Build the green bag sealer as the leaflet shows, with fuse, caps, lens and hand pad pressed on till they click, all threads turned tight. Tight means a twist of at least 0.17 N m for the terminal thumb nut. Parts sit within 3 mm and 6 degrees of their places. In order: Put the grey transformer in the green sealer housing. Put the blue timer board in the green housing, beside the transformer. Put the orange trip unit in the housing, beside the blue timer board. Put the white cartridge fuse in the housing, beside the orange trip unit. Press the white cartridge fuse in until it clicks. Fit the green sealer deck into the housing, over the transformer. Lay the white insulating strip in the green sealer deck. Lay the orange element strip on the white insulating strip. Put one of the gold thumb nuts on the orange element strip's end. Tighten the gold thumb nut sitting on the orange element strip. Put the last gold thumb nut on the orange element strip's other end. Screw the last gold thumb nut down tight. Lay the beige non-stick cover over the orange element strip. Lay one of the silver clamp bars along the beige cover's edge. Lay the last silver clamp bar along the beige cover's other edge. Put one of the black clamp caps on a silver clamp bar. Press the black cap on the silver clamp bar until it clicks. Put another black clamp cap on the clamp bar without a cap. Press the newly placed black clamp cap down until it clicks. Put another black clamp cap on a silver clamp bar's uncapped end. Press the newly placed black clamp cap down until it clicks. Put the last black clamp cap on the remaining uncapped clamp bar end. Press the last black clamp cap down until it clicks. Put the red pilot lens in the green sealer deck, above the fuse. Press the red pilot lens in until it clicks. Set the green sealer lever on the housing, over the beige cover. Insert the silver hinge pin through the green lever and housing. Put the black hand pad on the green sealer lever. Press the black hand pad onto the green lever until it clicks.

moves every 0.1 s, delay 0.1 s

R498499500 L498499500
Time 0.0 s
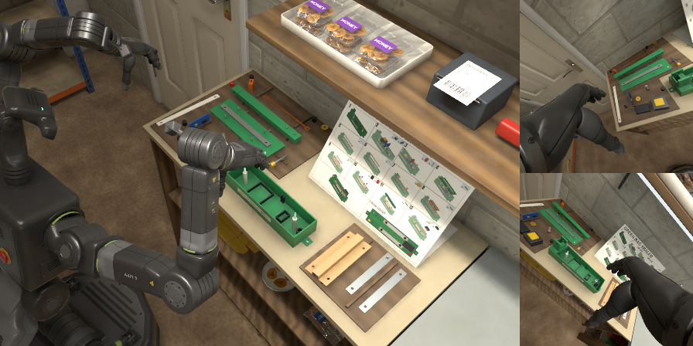C550 R487717423500600500563500578096t515488623i521606624m504606625r487607622l472604602e463734365 L419719514500600500437500422096t515512623i521394624m504394625r487393622l472396602e334698522

L493504500
L485511502
L475519504
R498498500 L466526505
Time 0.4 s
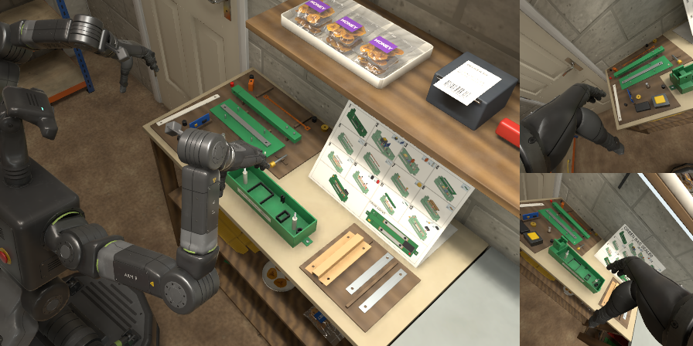C550 R487718423500600500563500578096t515488623i521606624m504606625r487607622l472604602e463734365 L416722514500600500437500422096t515512623i521394624m504394625r487393622l472396602e332699524

L465528505
L468525504
L478516502
L489507501
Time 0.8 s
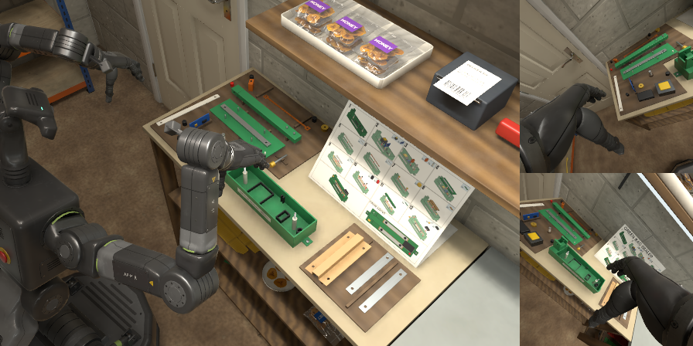C550 R487717423500600500563500578096t515488623i521606624m504606625r487607622l472604602e463734365 L404732516500600500437500422096t515512623i521394624m504394625r487393622l472396602e320704532

hold
hold
hold
hold
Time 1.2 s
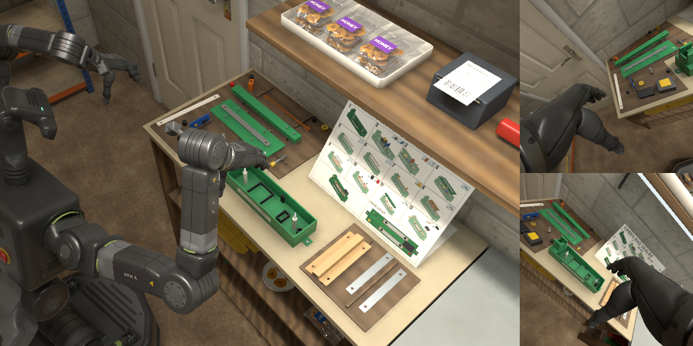C550 R487717423500600500563500578096t515488623i521606624m504606625r487607622l472604602e463734365 L402734516500600500437500422096t515512623i521394624m504394625r487393622l472396602e318705534

hold
L498498499
L497498499e498497498
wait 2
L499499500
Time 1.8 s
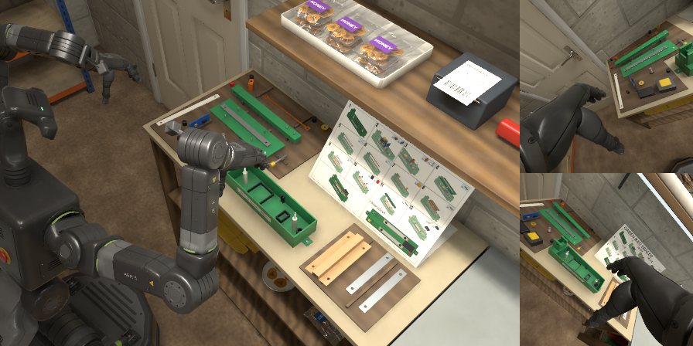C550 R487717423500600500563500578096t515488623i521606624m504606625r487607622l472604602e463734365 L402734516500600500437500422096t515512623i521394624m504394625r487393622l472396602e317704533

hold
hold
B504495496
L498499500 B511487488
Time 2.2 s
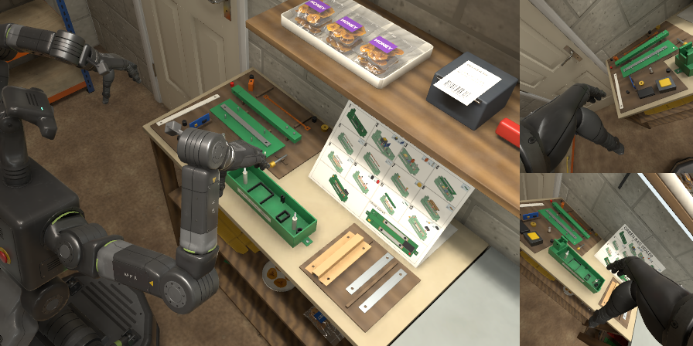C550 R487717423500600500563500578096t515488623i521606624m504606625r487607622l472604602e463734365 L402734516500600500437500422096t515512623i521394624m504394625r487393622l472396602e317704533

B519478480
B526470473
B532462467
B537456461
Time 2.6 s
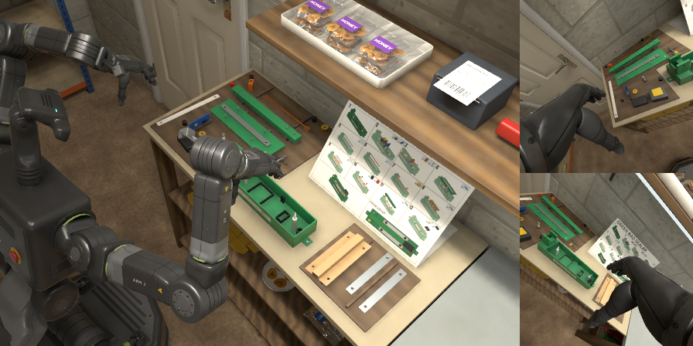C550 R498717415500600500567500574096t515488623i521606624m504606625r487607622l472604602e471734358 L417733513500600500433500425096t515512623i521394624m504394625r487393622l472396602e335704534

B539453458
B541450455
B542449455
B541451456
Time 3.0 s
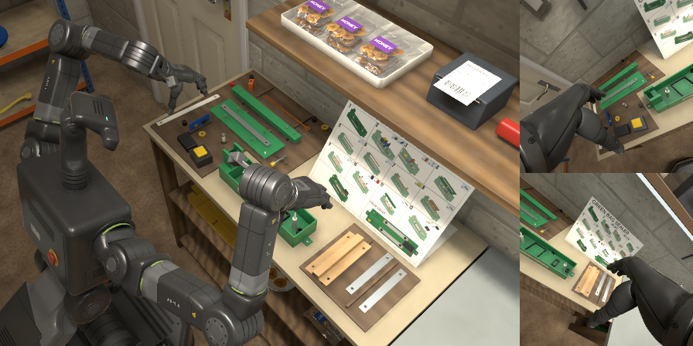C550 R520717398500600500574500567096t515488623i521606624m504606625r487607622l472604602e489734342 L450734504500600500426500433096t515512623i521394624m504394625r487393622l472396602e375704533

B538454459
B534459463
B529465469
B523473475
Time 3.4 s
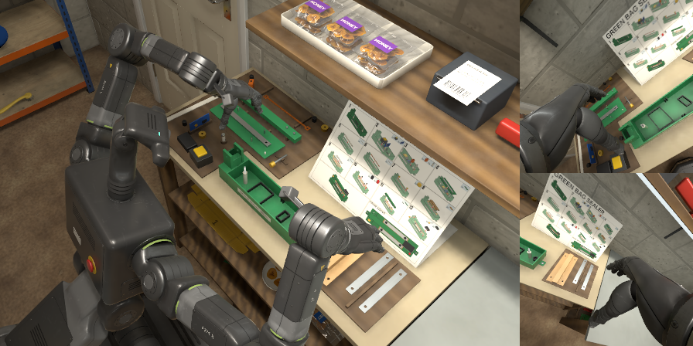C550 R545718371499600500583500556096t515488623i521606624m504606625r487607622l472604602e504734323 L491734486499600500417499444096t515512623i521394624m504394625r487393622l472396602e415704527

B516481483
B508491491
hold
hold
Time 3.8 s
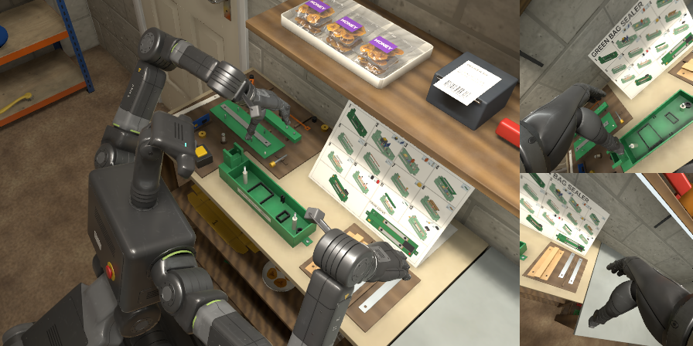C550 R554718360499600500586500551096t515488623i521606624m504606625r487607622l472604602e510734314 L506734478499600500414499449096t515512623i521394624m504394625r487393622l472396602e432704523

hold
hold
hold
hold
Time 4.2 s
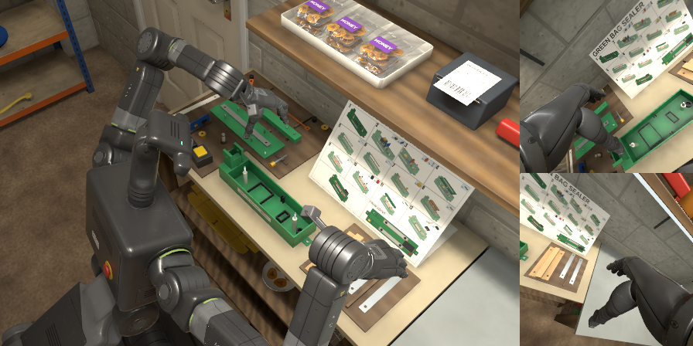C550 R552717361500600500586500551096t515488623i521606624m504606625r487607622l472604602e510734314 L504733478500600500414500449096t515512623i521394624m504394625r487393622l472396602e432704523

hold
hold
hold
hold
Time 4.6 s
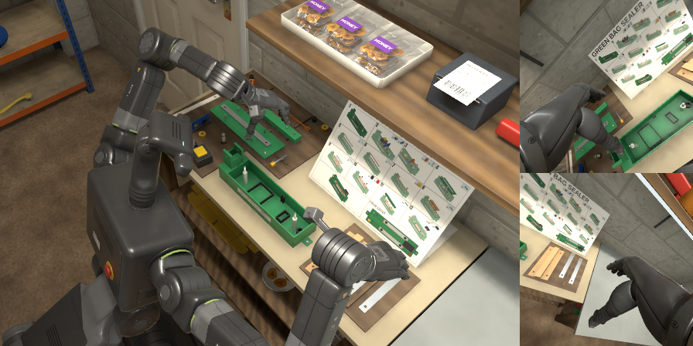C550 R553717360500600500586500551096t515488623i521606624m504606625r487607622l472604602e510734314 L505734478500600500414500449096t515512623i521394624m504394625r487393622l472396602e432704523

hold
R497494500 L498494500e509506502
R495485499500500499500e497489499 L496485499500500499500e518512505
R495477499e498482499 L495477499e524513504
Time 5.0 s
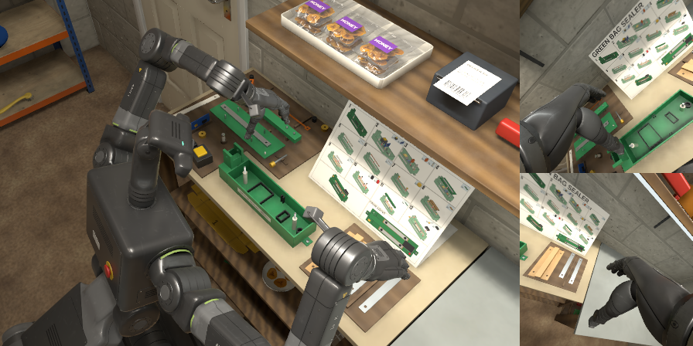C550 R553716360500600500586500551096t515488623i521606624m504606625r487607622l472604602e510734314 L505732478500600500414500449096t515512623i521394624m504394625r487393622l472396602e433705524

R497476500e498479499 L497476500e524510500
R500481501e499481499 L500482501e523512498
R502492502500500501500 L502494502500500501500e523519497
R503499502 L502501503e519520497
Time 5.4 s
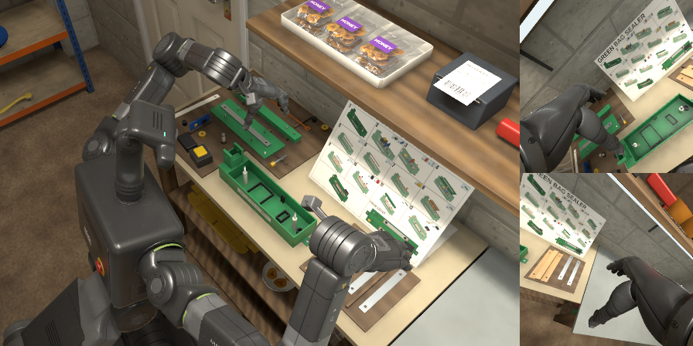C550 R552708360501600500586499551096t515488623i521606624m504606625r487607622l472604602e509726314 L504723478501600500414501449096t515512623i521394624m504394625r487393622l472396602e442709524

hold
hold
hold
R496497500
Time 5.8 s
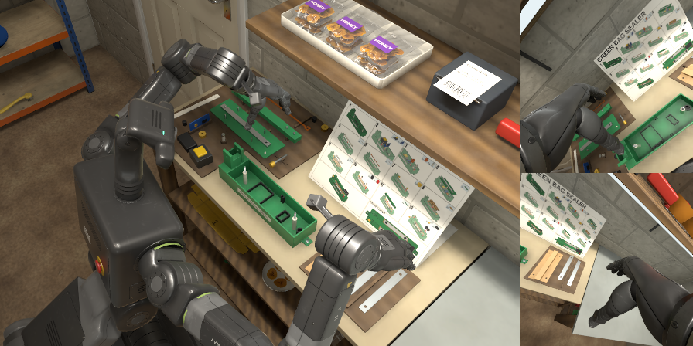C550 R553708361499600500586500551096t515488623i521606624m504606625r487607622l472604602e509725314 L505725478500600500414500449096t515512623i521394624m504394625r487393622l472396602e447715524

hold
Lr500502501
Li501500500m501500500r500525500l501510505
Li502500500m502500500r501555484l504540505
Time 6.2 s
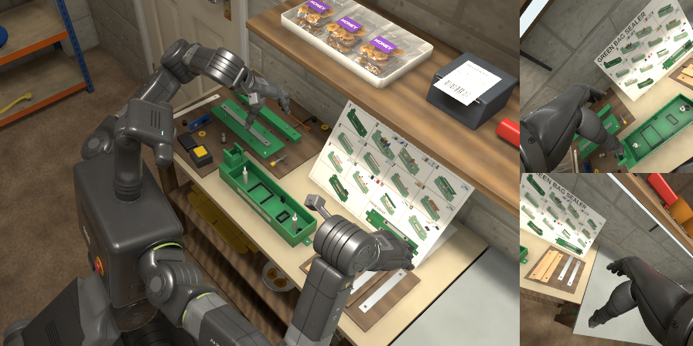C550 R553708360500600500586500551096t515488623i521606624m504606625r487607622l472604602e509725314 L505724478500600500414500449096t515512623i521394624m504394625r487393622l472396602e446714524

Li502500500r502559458l507562483
Lr502538446l506552457
Lr501513462l503524456
Lr501502484l500502475
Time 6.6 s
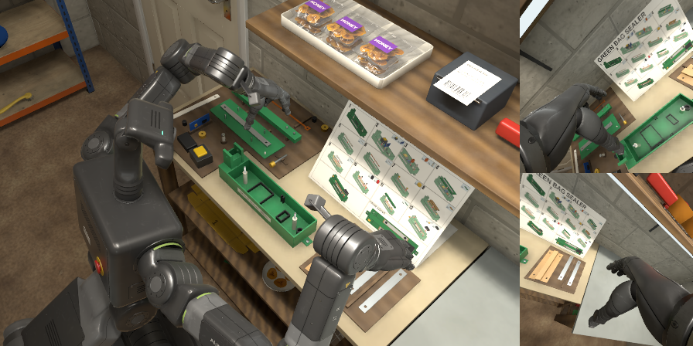C550 R553708360500600500586500551096t515488623i521606624m504606625r487607622l472604602e509725314 L505724478500600500414500449096t515512623i523394624m506394625r489460575l479462577e446714524

Lr501500496l500499491
R499500502t500503501i500497501m500497500r500497500l500498501 L498500501500501500500t500497501i501506501m500503500l501500496
R500506507501497501500t500508501i500492501m500491500r500491500l500494503 L495503502500507500500t500491501i501512501m500509500e492499506
R501514514503493503500t500512501i500489501m500488500r500488500l500492504 L490507505500514500500t500489501i500514501m500512500e481500515
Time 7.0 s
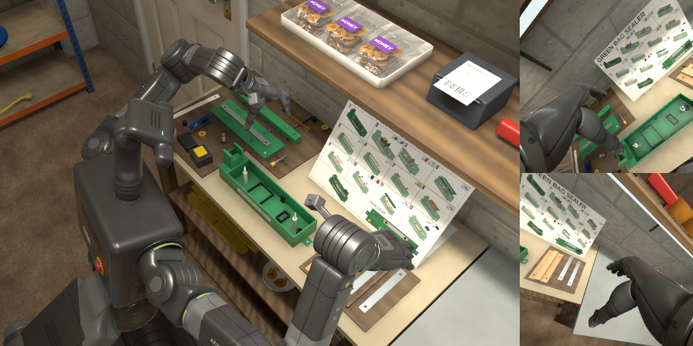C550 R553708361500600500586500551096t515488623i521605624m504606625r487606622l472604603e509725314 L505725478500600500414500449096t515512623i523396625m506394625r490460567l479461561e446715524

R503525524506487505500t500512500i500488500m500488500r500488500 L484512509500524500500t500489500i500511500m500512500e467504526
R504534533509483506500t500511500i500489500m500488500r500488500l501495502 L480517511499532500500i500504500m500505500e458509531
R505540537510481507500t500512500i500489500m500488500r500488500l501493503 L477520512499536500500t500495500i500502500m500505500e461522532
R506542538511480508500t500514500i500489500m500488500r500488500l500488503 L477521512499537500500t500493501i500503500e468533527
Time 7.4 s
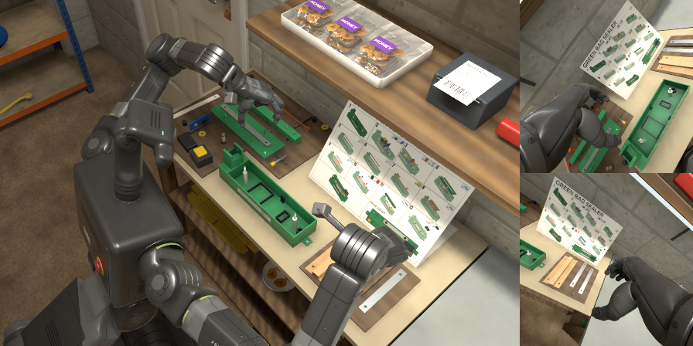C550 R554718370493600507577501564072t515503624i521590625m504591625r488591622l472596607e510730313 L500729481500600500403500477074t515499624i524411626m506408625r491460566l479461560e434716533

R508543539511480508500t500512500i500489500m500488500r500488500l500485502 L477521512500538500500t500482500i499509500m500509499r499500497l500500498
R507542540511480508500t500511500i500489500m500489500r500489500l500487500 L478520512500538500500t500496500i500501500m500501500r499500500l500500499
R506544540511480508500t500505500i500496500m500498500r500495500 L477522512500538500500t500504499i500497500m501500500
R507544540511479507500t502524494i500487497m500494498r500497500l500495500 L477521512499538500500t500509500r500500501l500500501
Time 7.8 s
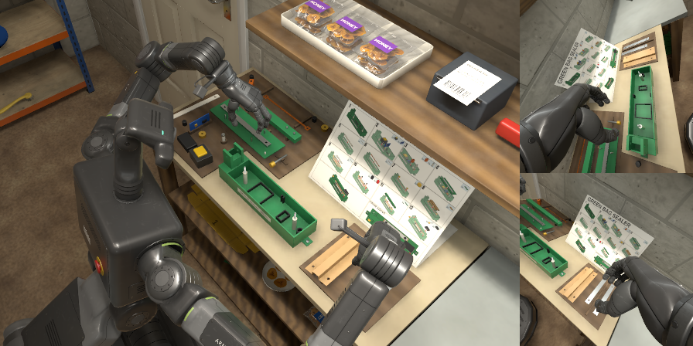C550 R557737388476596518553497585040t515519624i521575626m504574625r488574622l473578609e511736313 L490739486500600500406499535058t515488625i523415626m506413625r490460565l479461559e423730543

R507543540511480507500t500501500i500498500m500498500 L477521512500538500500m500499500
R507542539511481507500t501509498i500493499m500495499 L477521513500538500500
R506536534509483507500t499490502i500504501m500500501 L477521513500538500500
R505530528508486505500e518508525 L477521512500538500500e494519502
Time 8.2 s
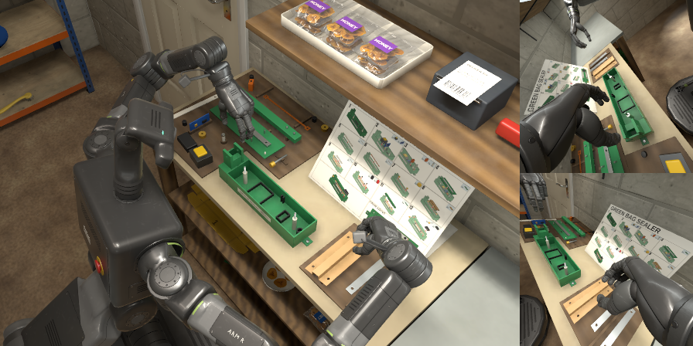C550 R560755404461589523528488595025t516529623i521568625m504571625r488573622l472574609e518740320 L481748491500600500437500578068t515495625i524412626m506412625r490460566l479461560e416742546

R502520520505490503500 L477521512500538500500
R500513512503494502500 L477521512500538500500
R499505506 L477521512500538500500
L478521511501538500500
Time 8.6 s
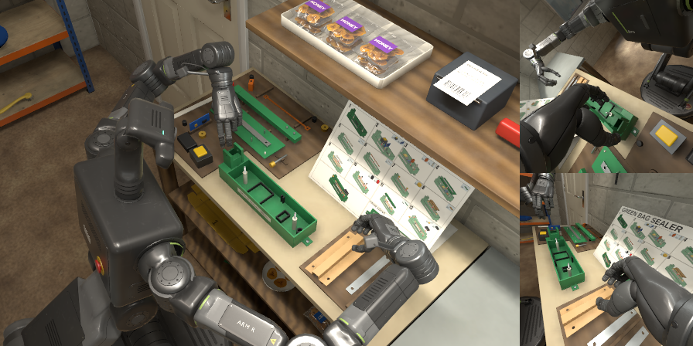C550 R561763411453585523516483597034t515522624i521572625m504572625r488573622l472574609e523743328 L473757496500600499485501599068t515495625i524412626m506411625r490460566l479461560e414750547

L478521511501538500500e502506499
L478521512500538501500e497494501
L478520512500538501500e495487502
L477520512500537500500e494487502
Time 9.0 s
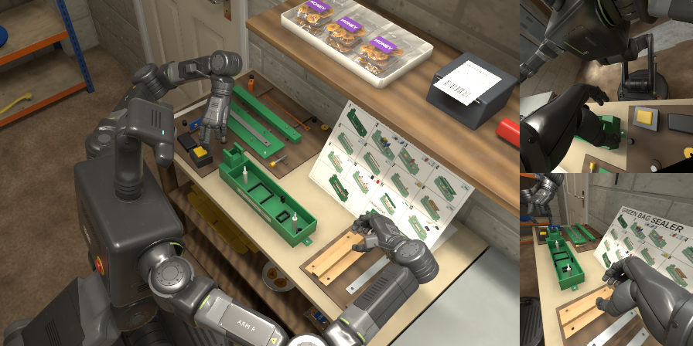C550 R561763411454585523517483597035t515522624i521572625m504572625r488573622l472574609e524743328 L464766501500600500537500593068t515495625i524412626m506411625r490460566l479461560e414753547

L478521511500537499500e493483502
L479521511500535500500e491476502
L482520509500529500500e493478501
L487519506500520500500e494488501
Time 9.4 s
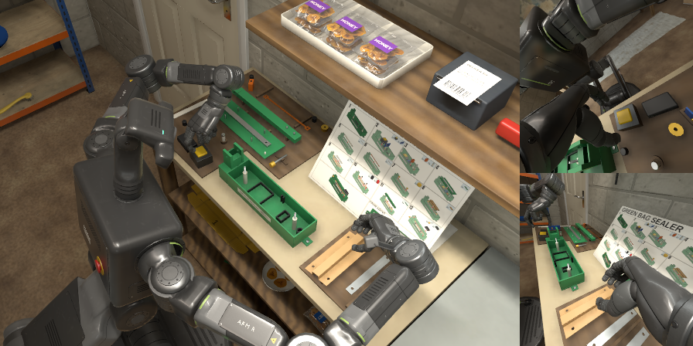C550 R561763411454585523517483597035t515522624i521572625m504572625r488573622l472574609e524743328 L456775505500600500577500563068t515495625i524412626m506411625r490460566l479461560e411746548

L493517503500511500500e499496500
L498513501e500499500
L499508500e499497500
L499504500e499495500
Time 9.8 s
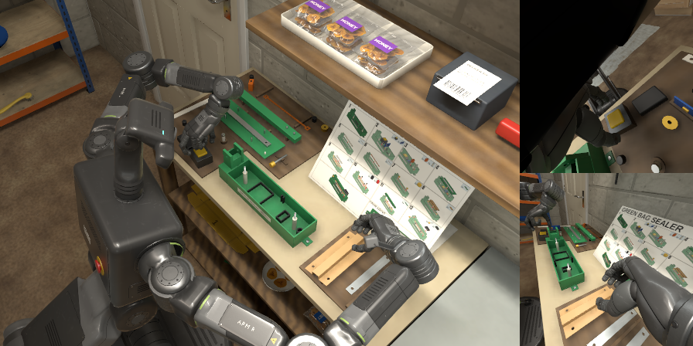C550 R561763411454585523517483597035t515522624i521572625m504572625r488573622l472574609e524743328 L453782506499600500585501552068t515495625i524412626m506411625r490460566l479461560e409742548

hold
hold
hold
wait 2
R498498500
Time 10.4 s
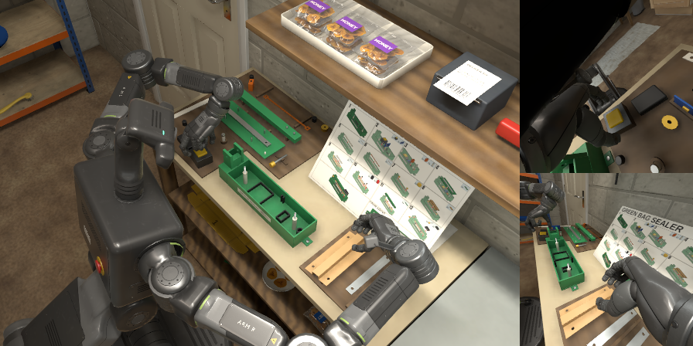C550 R561763411454586523517483597035t515522624i521572625m504572625r488573622l472574609e524743328 L453782506500600500585500552068t515495625i524412626m506411625r490460566l479461560e409741548

R498497500
hold
hold
hold
L499505499
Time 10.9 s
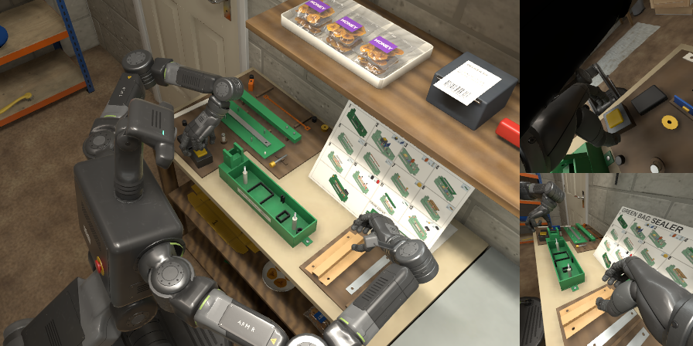C550 R561763411454586523517483597035t515522624i521572625m504572625r488573622l472574609e524743328 L453782506500600500585500552068t515495625i524412626m506411625r490460566l479461560e409741548

L499511499e499499500
L498516500e498497500
L498516500501500499500e499500500
L498514500e498504501
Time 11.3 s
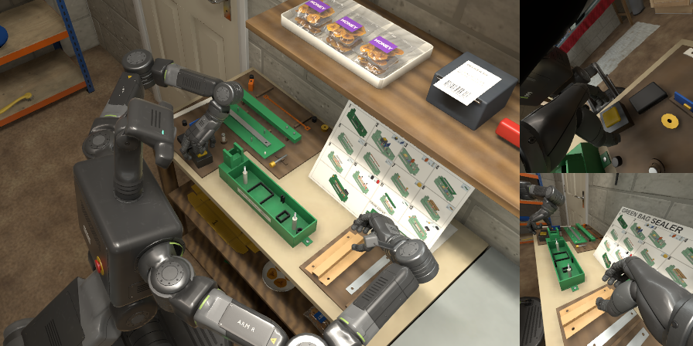C550 R561762411454586523517483597035t515522624i521572625m504572625r488573622l472574609e524743328 L453787506500600500585500552068t515495625i524412626m506411625r490460566l479461560e408741548

L499509500e498503501
L499505500
hold
hold
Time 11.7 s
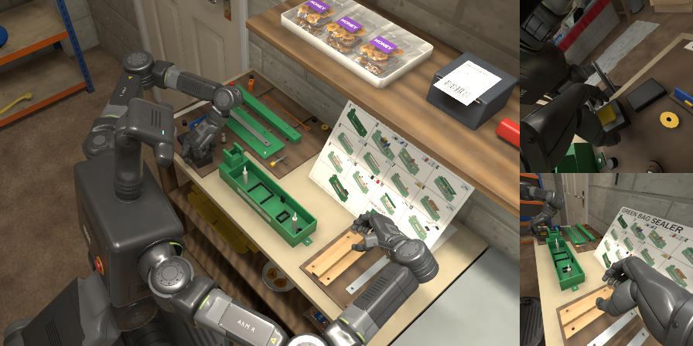C550 R561762411454586523517483597035t515522624i521572625m504572625r488573622l472574609e524743328 L453791506500600501585500552068t515495625i524412626m506411625r490460566l479461560e408742548

hold
Lt500496500i500504500m500505500
hold
Lt500496500i500504500m500505500
Lt500496500i500504500m500505500
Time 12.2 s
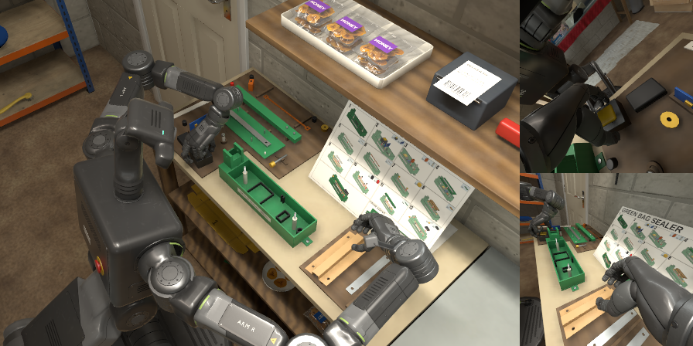C550 R561763411454585523517483597035t515522624i521572625m504572625r488573622l472574609e524743328 L453791506500600501585500552062t515492625i524414626m506415625r490460566l479461560e408742548

Lt500496500i500504500m500505500
Lt500496500i500505500m500505500
Lt500496500i500505500m500505500
Lt500501500i500505500m501500500
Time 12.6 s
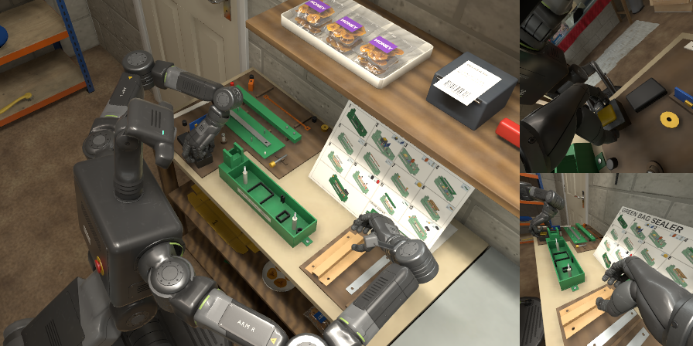C550 R561763411454585523517483597035t515522624i521572625m504572625r488573622l472574609e524743328 L453791506500600501585500552052t515488625i523420626m506421625r490460566l479461560e408742548

Li500501500m500499500
Lt500490499i500504499m500505499r500500499l500500499
Lt501478497i499510499m500511498r500500497l501500497
Lt502470494i499514497m500514496
Lr500500497l501499497
Lt502470493i499516497m499515496r500500497l501499497
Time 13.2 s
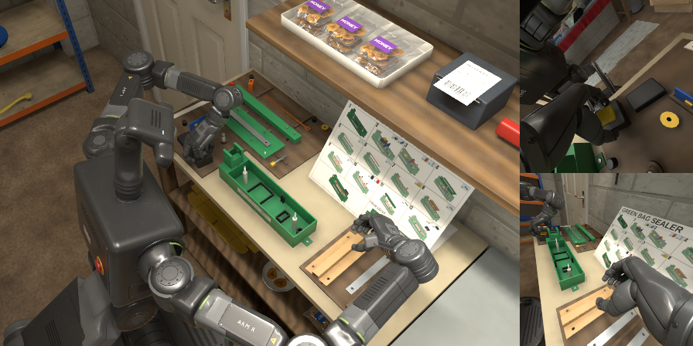C550 R561763411454585523517483597035t515522624i521572625m504572625r488573622l472574609e524743328 L453791506500600501585500552048t515486624i524423625m507423625r490460564l479461557e408742548

hold
Lr500500497l500500498
hold
L499498500r500499497l500500498
L499491500
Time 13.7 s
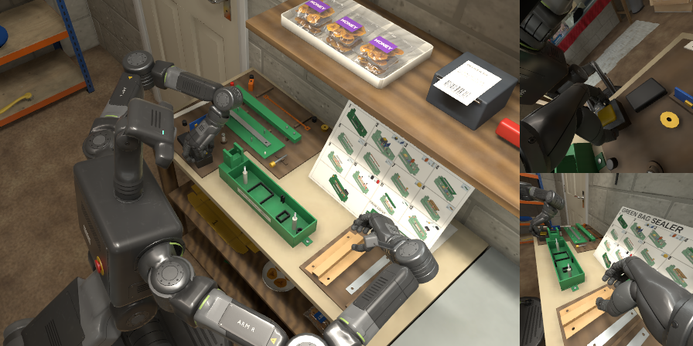C550 R561763411454586523517483597035t515522624i521572625m504572625r488573622l472574609e524743328 L453791506500600501585500552048t515486624i524423625m506423625r490460560l479460554e408742548

L498482497499498500500
L497474488499491499500r500499498l500499499
L494468476499483499500
L494465463499474499500
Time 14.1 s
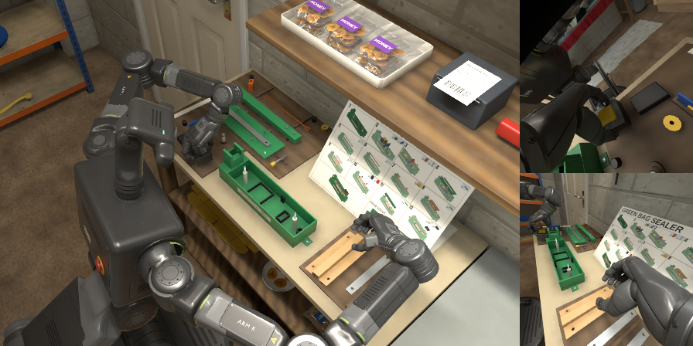C550 R561763411454586523517483597035t515522624i521572625m504572625r488573622l472574609e524743328 L453786505500600500583500556048t515486624i524423625m506423625r490459557l479460552e407740548

R499499499 L497464454498467499500r499499499l500499499e491484499
L509470451498462498500e497484498
L523478453497461498500e504486498
L537487455497461498500e517488496
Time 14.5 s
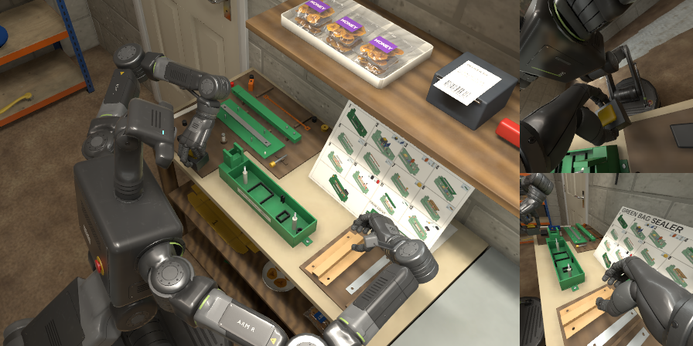C550 R561762411454586523517483597035t515522624i521572625m504572625r488573622l472574609e524743328 L453774488502600499552499585048t516486624i524423625m506423625r490458556l478459551e404735548

L546493458497461498500e525488494
L552497461497461498500e527485493
L554500467497460498500e529484490
L555504480498461497500e524483490
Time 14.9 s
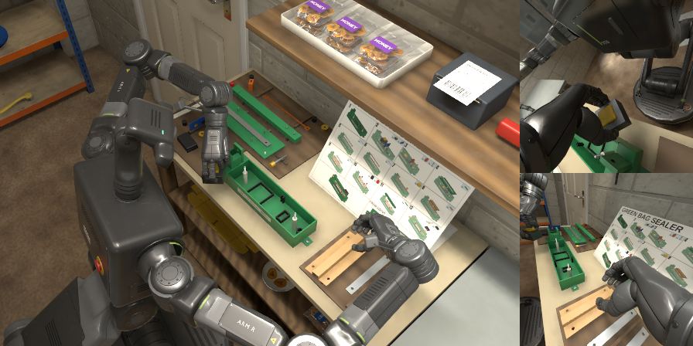C550 R561763411453585523517483597035t515522624i521572625m504572625r488573622l472574609e524743328 L470771471505600498501502600048t516486624i524423625m506423625r490458556l478458551e413729545

L554508494498462497500e519486491
L549510508498466497500e512487493
L541513515498471497500e509491495
L529518515499480497500e507499496
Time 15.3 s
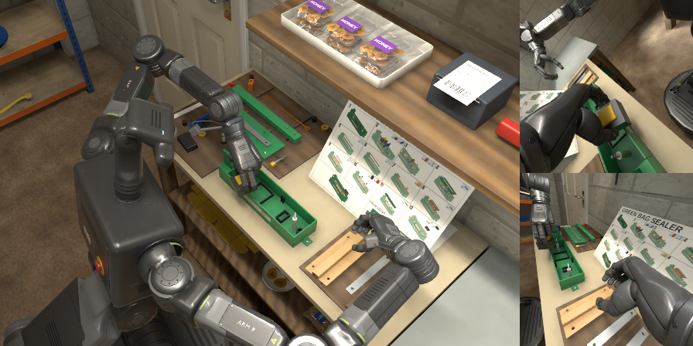C550 R561763411454585523517483597035t515522624i521572625m504572625r488573622l472574609e524743328 L491775466507600499452505588048t516486624i524423625m506423625r490458556l478458551e421723542

L517521510500488498500e506503499
L507520505500495498500e505506500
L502514502e504503499
L500507501e502503500
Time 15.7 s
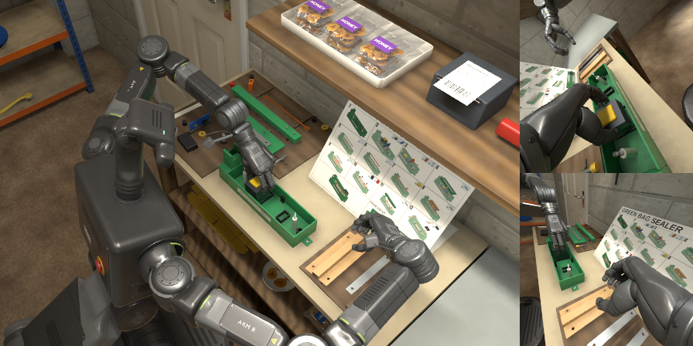C550 R561763411454586523517483597035t515522624i521572625m504572625r488573622l472574609e524743328 L500784471509600499436506576048t515486624i524423625m506423625r490458556l478458551e423724541

L499501500
L498499500
hold
hold
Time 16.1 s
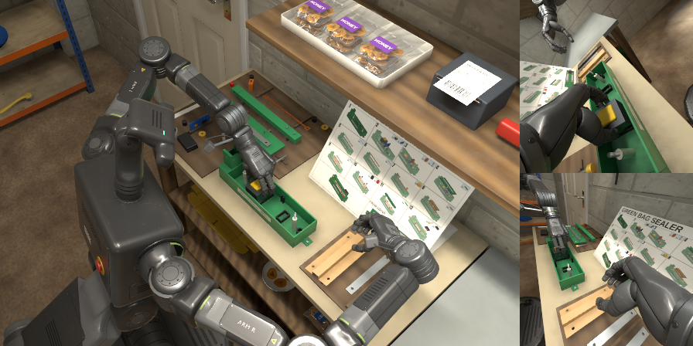C550 R561763411454585523517483597035t515522624i521572625m504572625r488573622l472574609e524743328 L500787471510600499436507576048t516486624i524423625m506423625r490458556l478458551e424725541

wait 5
L498497500500499500500
L497497501499499499500
L497498501
L498499501
